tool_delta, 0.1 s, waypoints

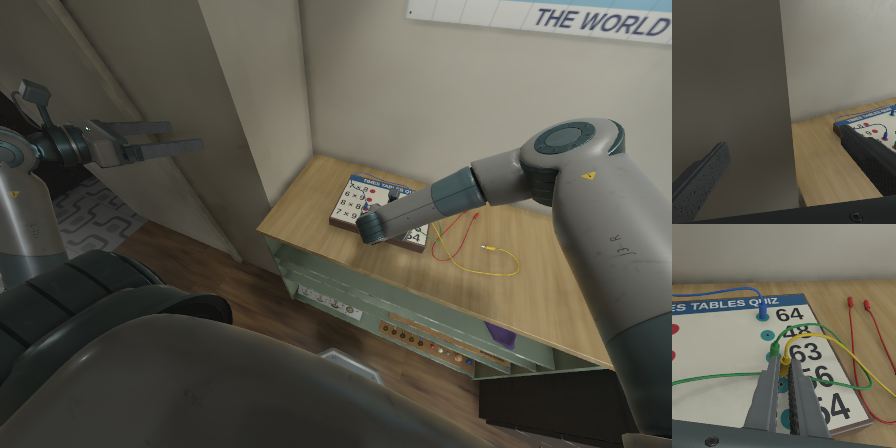R 226 588 470, 53 60 60, 75 0 -66, 11. L -366 298 483, 57 36 74, 80 -4 -59, 128. Base. Camera 1471, 0 80 60, 100 0 0

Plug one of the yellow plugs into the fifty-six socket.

R496500492500499500489 L500500500500500500500 B500500500
